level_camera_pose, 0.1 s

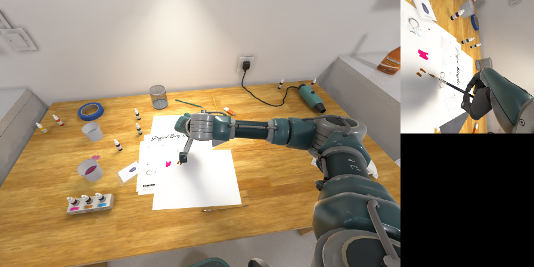R -38 536 445, 26 88 40, -84 1 54, 0, tips 18 36 107, 19 53 108, 7 44 67, -10 41 60, -21 40 54. Base. Head -17 50. Camera 615, 0 77 64, 100 0 0
R490634361526588540416501554000t500500500i500500500m500500500r500500500l500500500 B500500500 E500500

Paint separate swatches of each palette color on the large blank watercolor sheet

R488633357526588540416501554000t500502499i500497498
